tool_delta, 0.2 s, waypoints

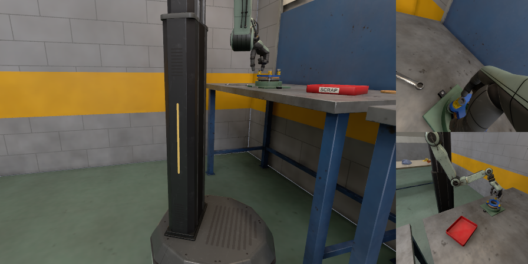R 377 -36 1444, 0 100 0, 85 0 53, 37, tips 19 17 148, 19 95 150, 8 53 90, -13 48 79. Base. Camera 942, 0 26 97, 100 -1 0

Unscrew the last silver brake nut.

R500500497500500500499t500502500i500498500m500500500r500500499 B500500500
